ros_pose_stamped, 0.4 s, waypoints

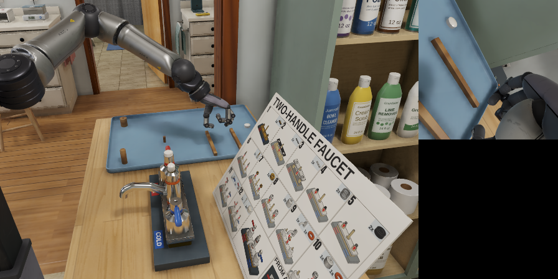R 153 -646 960, -23 -1 -97, 2 -100 1, 19, tips 13 18 91, 14 61 92, 5 36 62, -8 34 56. Base. Camera -715 -450 1438, 85 -16 -50, -19 -98 -1
pose: {position: {x: 0.1532, y: -0.6459, z: 0.9596}, orientation: {x: 0.993, y: 0.009, z: -0.114, w: 0.004}}
gripper: {position: 0.0185}
thumb: {thumb_x: 0.0133, thumb_y: 0.0176, thumb_z: 0.0908}
index: {index_x: 0.0138, index_y: 0.0611, index_z: 0.0918}
middle: {middle_x: 0.0054, middle_y: 0.0363, middle_z: 0.0624}
ring: {ring_x: -0.0084, ring_y: 0.0337, ring_z: 0.0555}
base: {forward: 0.0000, left: 0.0000, turn_left: 0.000}

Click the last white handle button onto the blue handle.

pose: {position: {x: 0.2408, y: -0.7393, z: 0.9228}, orientation: {x: 0.935, y: 0.312, z: -0.160, w: 0.055}}
gripper: {position: 0.0186}
thumb: {thumb_x: 0.0135, thumb_y: 0.0177, thumb_z: 0.0908}
middle: {middle_x: 0.0054, middle_y: 0.0363, middle_z: 0.0625}
ring: {ring_x: -0.0083, ring_y: 0.0338, ring_z: 0.0553}
base: {forward: -0.0001, left: -0.0001, turn_left: 0.000}
